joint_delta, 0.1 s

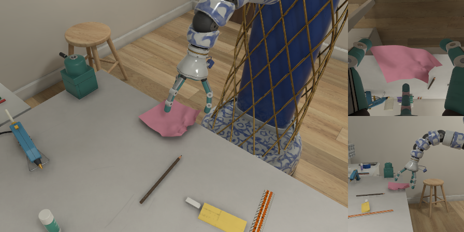R joints -14 -1 -27 30 -54 -29 -71, 595 -28 36, 34 -1 -94, 49 85 17, 133, tips 0 -75 147, 64 37 147, -65 37 147. Torso joints 664. Camera 1129 370 618, -56 -46 -69, -64 77 1

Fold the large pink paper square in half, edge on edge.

R520489497492519529511501t500500499i500500500m500500500
